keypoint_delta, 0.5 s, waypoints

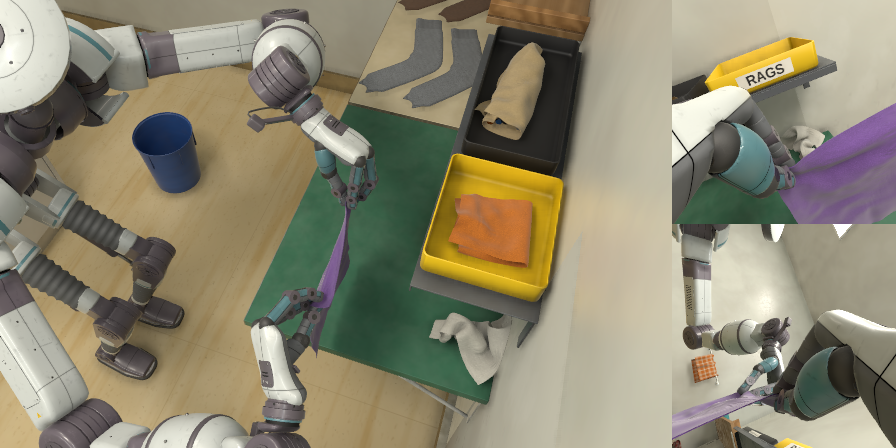R -54 852 421, 54 14 83, -54 -70 47, 0, tips 18 46 154, 26 60 154, 6 62 154. L 16 836 626, 12 93 -33, -91 24 34, 0, tips 19 -46 154, 27 -63 155, 6 -61 154. Base. Camera 1918, -1 83 56, 100 1 0

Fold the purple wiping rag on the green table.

R499508499504493497504493497t507533487i503484493m501492496 L499499496504501505505501505t506469488i502521492m501508496 B500500500
